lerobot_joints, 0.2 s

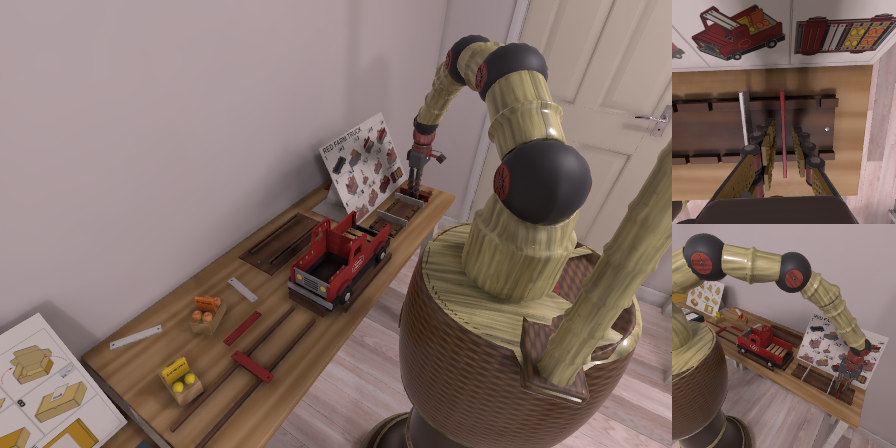R joints 71 63 22 51 0 43 -56, 268 -706 36, 0 0 -100, -26 -96 0, 22. Torso joints 423. Base. Camera 178 557 799, 25 -76 -60, -95 -32 1
{"j1.pos": 71.4, "j2.pos": 63.3, "j3.pos": 22.1, "j4.pos": 51.4, "j5.pos": 0.0, "j6.pos": 43.0, "j7.pos": -56.2, "grip.pos": 17, "t1.pos": 422.7, "forward.pos": 0.0, "left.pos": 0.0, "turn_left.pos": 0.0}

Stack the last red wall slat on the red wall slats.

{"j1.pos": 71.5, "j2.pos": 62.8, "j3.pos": 22.5, "j4.pos": 51.9, "j5.pos": 0.2, "j6.pos": 42.3, "j7.pos": -56.4, "grip.pos": 0, "t1.pos": 422.7, "forward.pos": -0.1, "left.pos": -0.2, "turn_left.pos": 0.0}
